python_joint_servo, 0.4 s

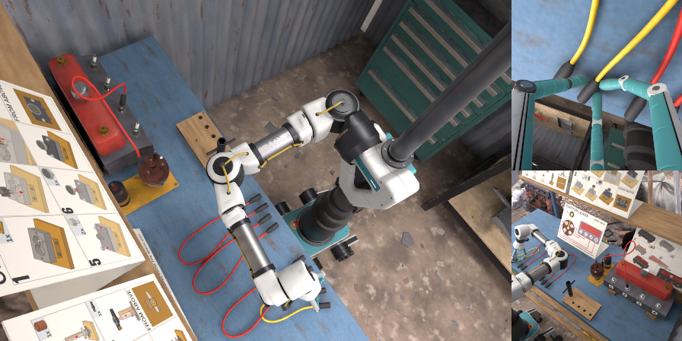R joints 85 4 -86 94 -80 82 12, 305 217 13, -35 20 -91, -25 -96 -12, 17, tips 0 -21 200, 8 6 197, -12 8 200. Torso joints 275. Camera 664 140 1218, -29 -28 -91, -87 47 13
arm.servo_j([1.479, 0.061, -1.506, 1.633, -1.401, 1.431, 0.202])
arm.gripper.move(0.017)
arm.move_thumb(0.000, -0.021, 0.200)
arm.move_index(0.008, 0.006, 0.197)
arm.move_middle(-0.012, 0.008, 0.200)
torso.move(0.275)

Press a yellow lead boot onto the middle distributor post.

arm.servo_j([1.475, 0.059, -1.510, 1.632, -1.403, 1.429, 0.202])
arm.gripper.move(0.000)
arm.move_thumb(0.000, -0.002, 0.193)
arm.move_index(-0.009, -0.006, 0.190)
arm.move_middle(0.010, -0.006, 0.189)
